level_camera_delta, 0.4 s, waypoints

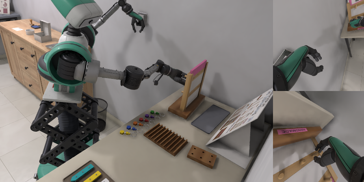R 369 612 1129, 81 7 -58, 44 58 69, 19, tips 15 30 124, 24 64 125, 6 64 125, -10 39 65, -22 39 59. L 35 407 1512, 7 100 -1, -99 6 -10, 21, tips 15 -29 124, 24 -65 125, 7 -65 125, -10 -40 66, -22 -39 59. Base. Camera 738, 3 52 85, 100 -6 0

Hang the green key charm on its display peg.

R452509487519505522501t500500500i500500500m500500500r500501501l501500500 L500500500500500500499t500500500i500500500m500500500r500500500l500500500 B500500500
